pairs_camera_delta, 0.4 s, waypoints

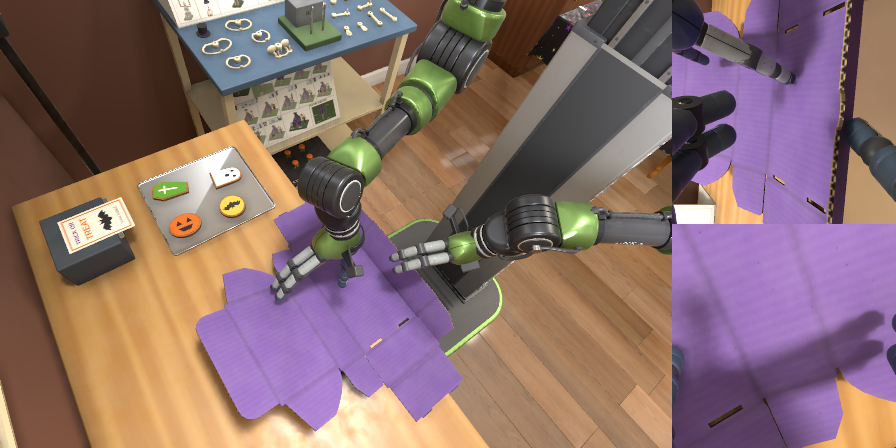R -43 115 691, -41 75 51, -79 -1 -61, 126, tips 0 -74 146, 12 74 147, -12 74 147. L 130 79 703, -92 29 27, 33 19 92, 67, tips 0 46 146, 12 -38 146, -12 -38 146. Base. Camera 1486, 11 -50 -86

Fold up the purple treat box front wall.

R: position x=+2 y=+4 z=+10 rotation rx=-0.3 ry=-1.1 rz=+0.7 thumb thumb_x=+0 thumb_y=-13 thumb_z=-7 index index_x=+0 index_y=+0 index_z=+0 middle middle_x=+0 middle_y=+0 middle_z=+0 | L: position x=-54 y=+29 z=-22 rotation rx=+9.1 ry=+11.1 rz=-5.3 grip=-13 thumb thumb_x=+0 thumb_y=-14 thumb_z=-1 index index_x=+0 index_y=+0 index_z=+0 middle middle_x=+0 middle_y=+0 middle_z=+0 | base forward=+0 left=+0 turn_left=+0.0
